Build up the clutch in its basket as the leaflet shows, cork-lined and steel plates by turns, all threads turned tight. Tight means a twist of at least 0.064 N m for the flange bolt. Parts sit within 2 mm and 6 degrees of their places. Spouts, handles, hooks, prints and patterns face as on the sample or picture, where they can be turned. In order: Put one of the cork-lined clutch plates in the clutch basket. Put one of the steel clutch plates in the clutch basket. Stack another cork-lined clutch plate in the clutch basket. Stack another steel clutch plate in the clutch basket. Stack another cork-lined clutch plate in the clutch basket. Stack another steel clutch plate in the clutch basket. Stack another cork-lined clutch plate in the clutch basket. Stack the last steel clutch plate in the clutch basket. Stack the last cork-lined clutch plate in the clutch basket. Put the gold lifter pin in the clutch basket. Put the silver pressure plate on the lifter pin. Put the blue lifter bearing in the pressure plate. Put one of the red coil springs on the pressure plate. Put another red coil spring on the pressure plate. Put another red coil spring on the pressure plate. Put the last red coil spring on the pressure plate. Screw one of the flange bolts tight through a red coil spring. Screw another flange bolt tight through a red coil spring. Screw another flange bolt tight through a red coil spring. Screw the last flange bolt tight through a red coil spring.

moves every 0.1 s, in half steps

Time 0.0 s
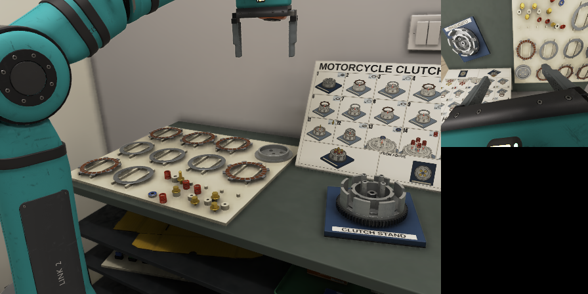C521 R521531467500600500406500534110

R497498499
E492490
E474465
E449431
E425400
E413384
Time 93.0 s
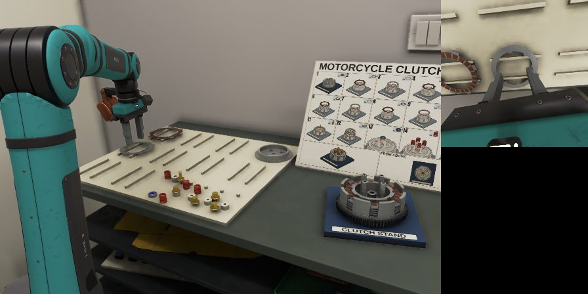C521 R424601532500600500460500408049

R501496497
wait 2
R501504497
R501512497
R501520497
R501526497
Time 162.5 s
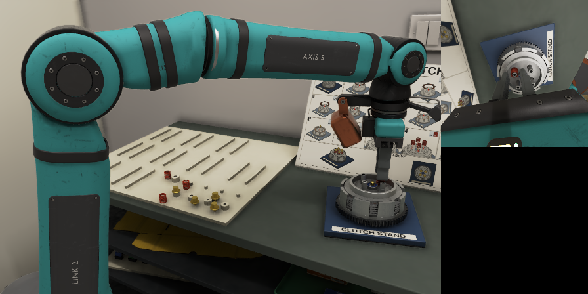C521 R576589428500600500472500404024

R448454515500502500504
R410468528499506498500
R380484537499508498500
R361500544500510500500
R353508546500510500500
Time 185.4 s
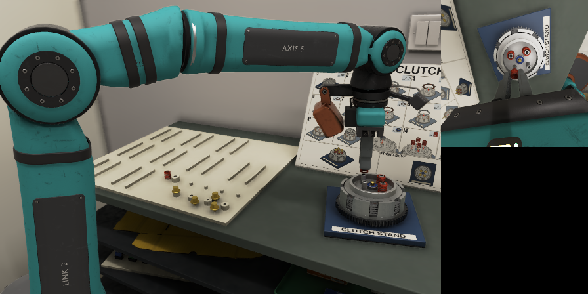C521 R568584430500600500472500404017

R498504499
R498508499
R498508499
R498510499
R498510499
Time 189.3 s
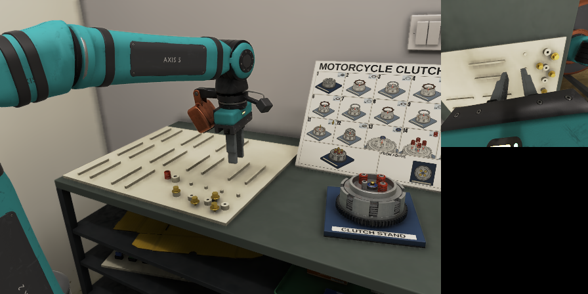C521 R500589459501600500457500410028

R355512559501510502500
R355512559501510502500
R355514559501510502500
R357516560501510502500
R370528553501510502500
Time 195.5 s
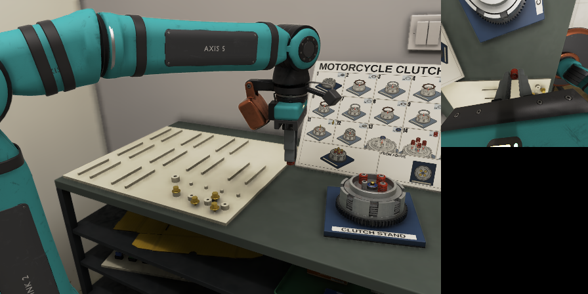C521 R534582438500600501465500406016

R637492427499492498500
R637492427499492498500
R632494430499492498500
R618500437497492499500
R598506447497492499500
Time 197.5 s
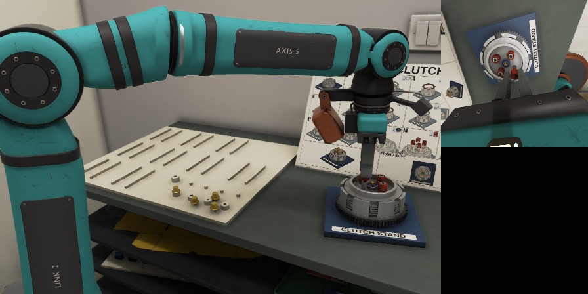C521 R566585422500600500472500404016

R496506499
R498510499
R498512499
R498512499
R498512499
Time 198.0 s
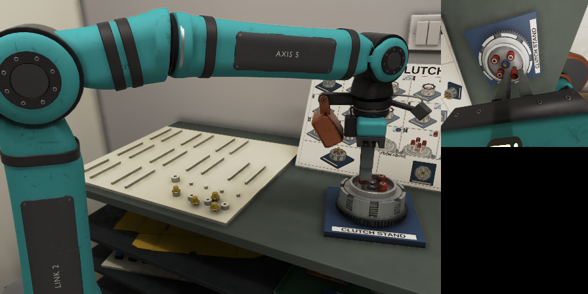C521 R565587422500600500472500404016

R498512499
R498514499
R498514499
R498512499
R498510499
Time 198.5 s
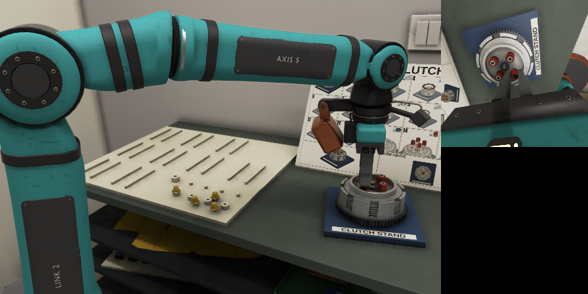C521 R565590422500600500472500404016

R498508499
hold
R498502499500500500510
R498498499500500500507
hold
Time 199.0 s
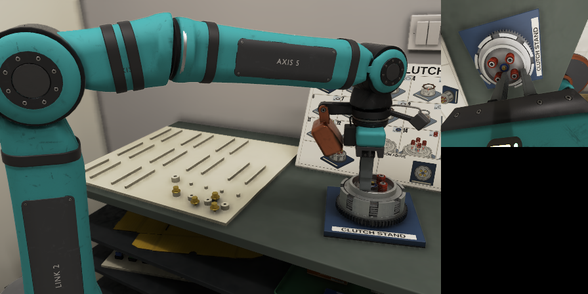C521 R565591422500600500472500404025

hold
hold
hold
R496480499
R492464500
R470454505502502499500
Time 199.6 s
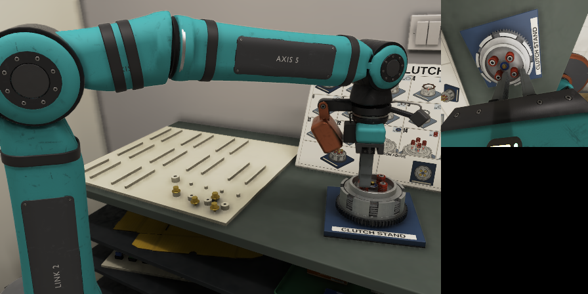C521 R565588422500600500472500404023

R444456508502504499500
R404474513500508500500
R374494517500510500500
R351508521500512500500
R343516521500512500500
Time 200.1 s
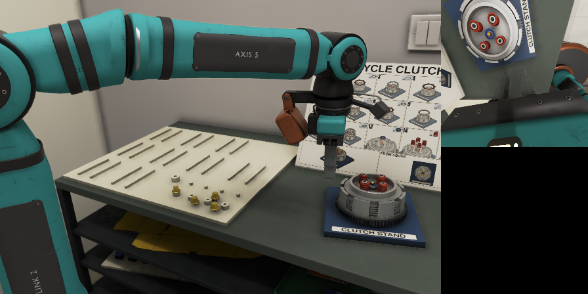C521 R546586425500600500467500406023

R341518523500512500500
R340520522500514500500
R339520522501514502500
R338522521501514502500
R340522522501514502500
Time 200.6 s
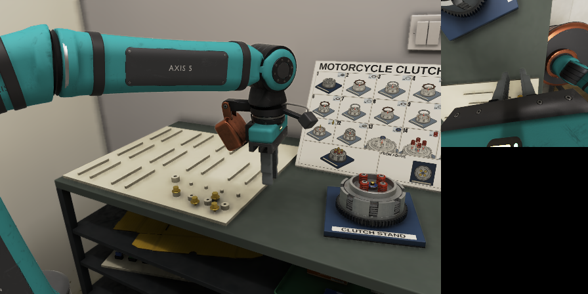C521 R516590429501600499459500409023

R341524522501514502500
R355532519503512501500
R372542516503510501500
R404542511501508502500
R436536507501506502500
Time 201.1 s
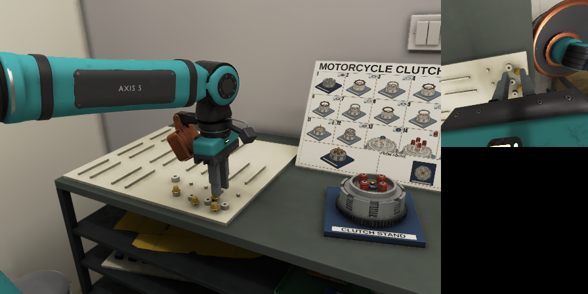C521 R491597433501600500452500412023

R466524505
hold
hold
R497500499
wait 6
R501506497500506500500
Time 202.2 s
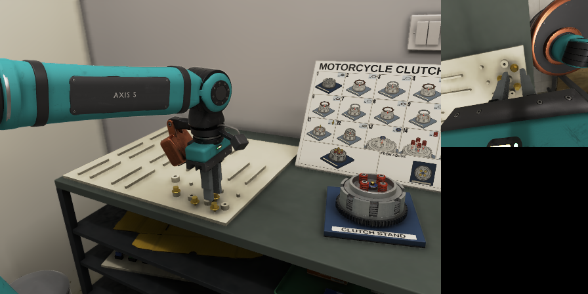C521 R488599433500600500451500413023

R501516497500510500500
R501524497500512500500
R501530497500512500500
R501526497
R501522497
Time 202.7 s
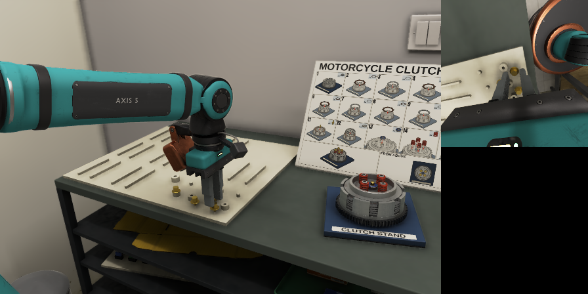C521 R489603433500600500446500416023

R499514498
hold
hold
hold
R501498497500500500477
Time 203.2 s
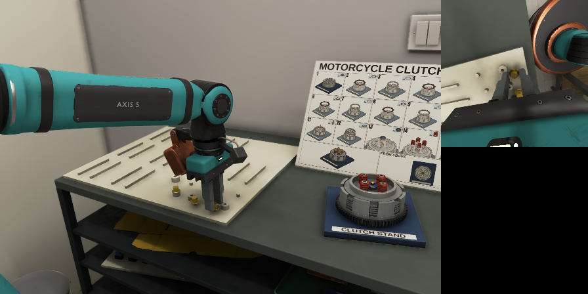C521 R489605433500600500445500417023

hold
hold
hold
R499494498
R499488498
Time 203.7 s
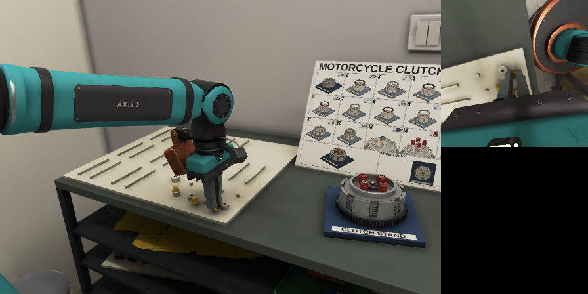C521 R489605433500600500445500417011

R499476498
R499464498
R499460498
R499464498
R500474500
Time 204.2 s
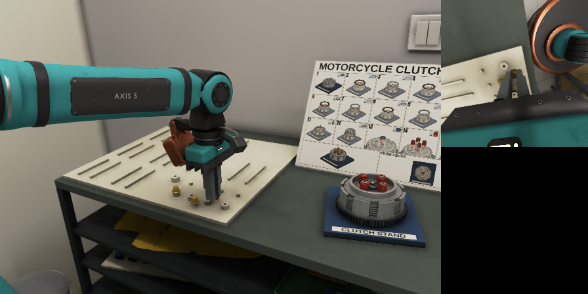C521 R489599433500600500445500417011

hold
hold
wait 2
R509486496500498500500
R524474496500494500500
R553452494502486499500
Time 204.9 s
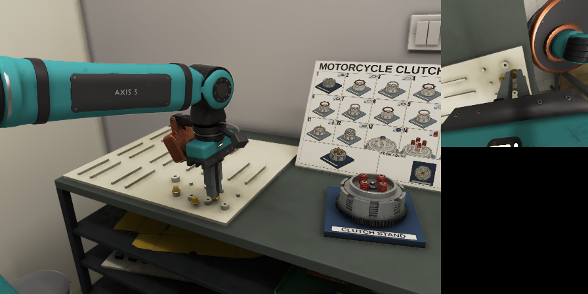C521 R490597433500600500446500416011

R581436493500480500500
R610432491500474500500
R628438490499472498500
R642452489499470498500
R648468488499470498500
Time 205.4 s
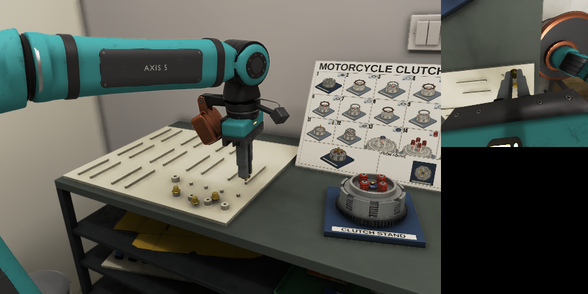C521 R509586432500600500460500409011

R652478487499468498500
R652486487499468498500
R652488487499468498500
R653488488499470498500
R654488488500470498500
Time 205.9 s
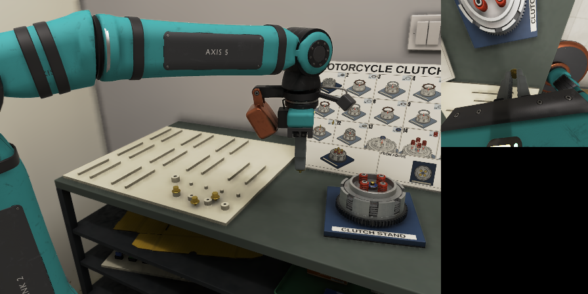C521 R538583430500600500479500402011

R653488488500470498500
R650490488500468500500
R646490487500470500500
R629496488500474498500
R608502491500478498500
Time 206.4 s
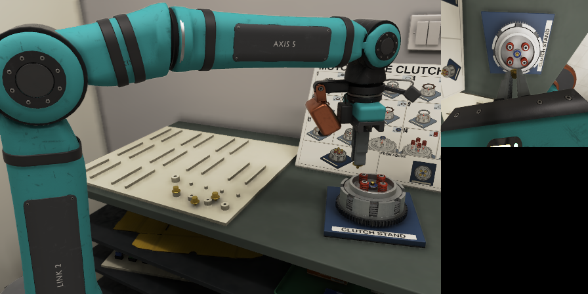C521 R566581428499600500499500400011

R574512493
R542518497
R518518497
hold
hold
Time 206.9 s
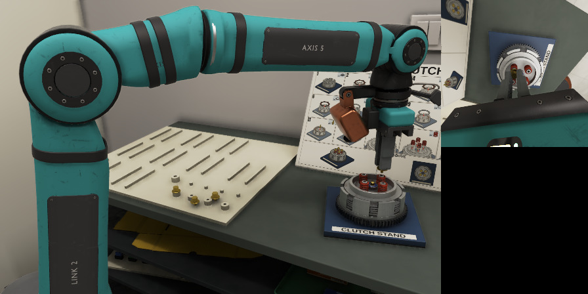C521 R576584427500600500505500400011

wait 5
R496496500
hold
hold
R496498500
R498500500
R498504500
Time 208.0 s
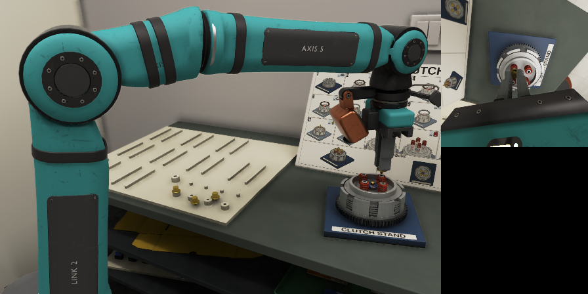C521 R576585427500600500505500400011

R498508500
R498512500
R496512500
R498510498
hold
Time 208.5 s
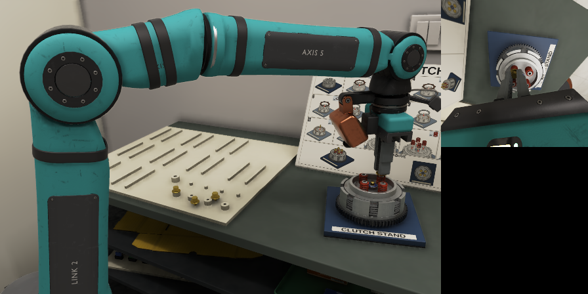C521 R576587428500600500505500400011

hold
hold
R498498498500544500500
R498500498500590500500
R498500498500630500500
R498500498500648500500
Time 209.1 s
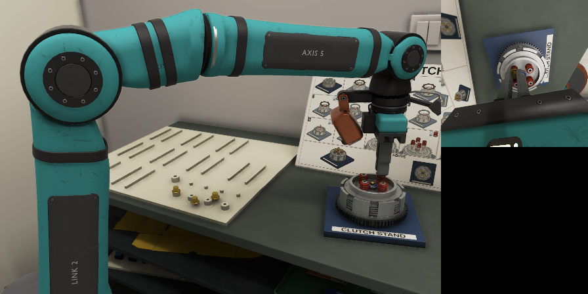C521 R576587428500600500472500404011

R498500499500656500500
R497500499500658500500
R496500498500658500500
R497500497500658500500
R496500498500658500500
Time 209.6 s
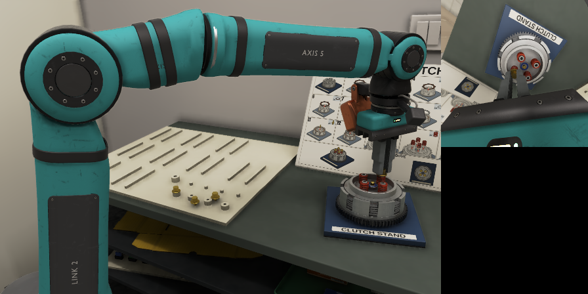C521 R576587428500600500404500473011

R497500497500658500500
R496500498500658500500
R498500498500658500500
R497500497500660500500
R496500498500660500500
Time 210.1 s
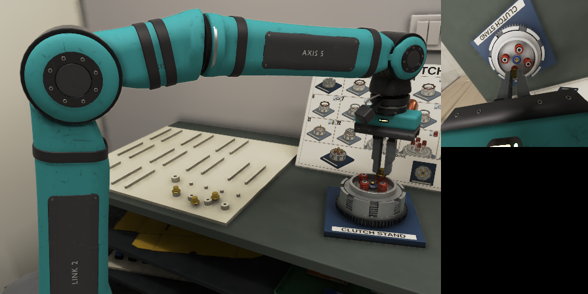C521 R576587428500600500427500568011

R496500498500660500500
R497500498500658500500
R496500498500658500500
R496500499500658500500
R496500498500658500500
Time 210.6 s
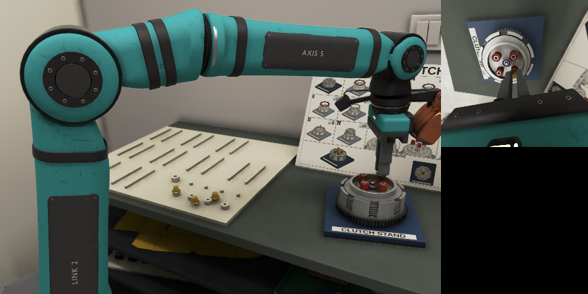C521 R576587428500600500521500598011

R496500499500658500500
R497500499500658500500
R496500498500658500500
R496500499500658500500
R497500498500658500500
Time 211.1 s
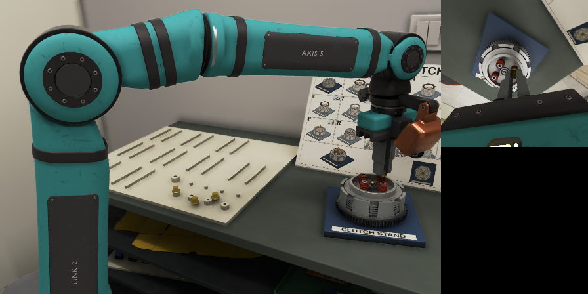C521 R576587427500600500595500532011

R496500499500658500500
R496500500502660500500
R496500498502660500500
R498500499500652500500
R497500499500612500500
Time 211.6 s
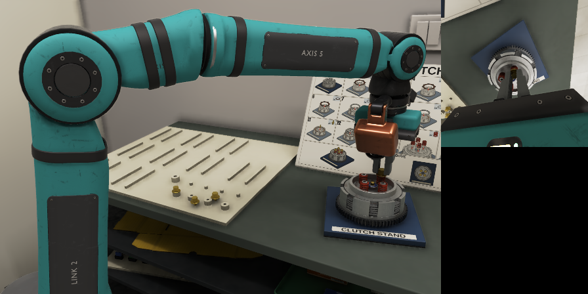C521 R576587427501600500576500436011

R497500500500568500500
hold
hold
hold
hold
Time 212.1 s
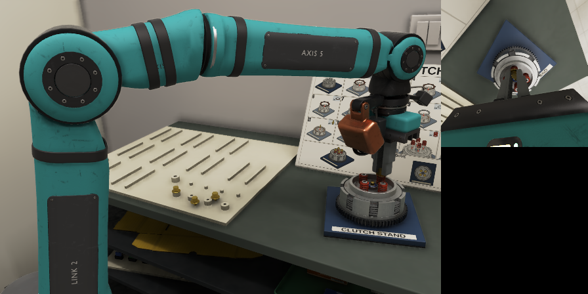C521 R576587427500600500554500416011

R498498499
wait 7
R498498499500500500510
R498498499500500500509
hold
R497496498500474500500
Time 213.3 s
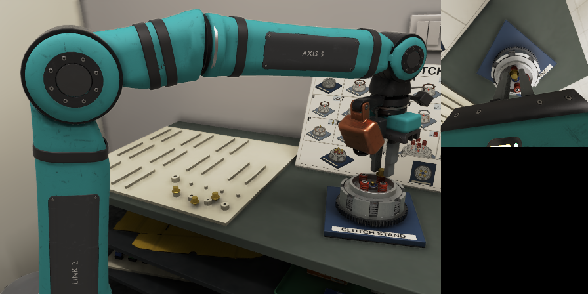C521 R576587428500600500554500416020

R496498500500432500500
R496498499500390500500
R497498500500362500500
R499498499500350500500
R499498498500344500500
